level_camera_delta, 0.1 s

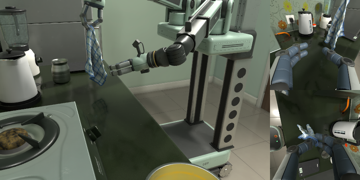R -195 149 996, -20 94 -27, -90 -29 -33, 0, tips 0 -2 142, 12 7 145, -12 8 145. L -75 277 833, -88 31 36, 37 -1 93, 38, tips 0 28 145, 12 -27 146, -12 -28 146. Camera 462, 0 41 91, 100 0 0

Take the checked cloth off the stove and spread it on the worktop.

R484500493497500505500t500508496i500494497m500492497 L485501547499479492492t500498500i500502500m500502500
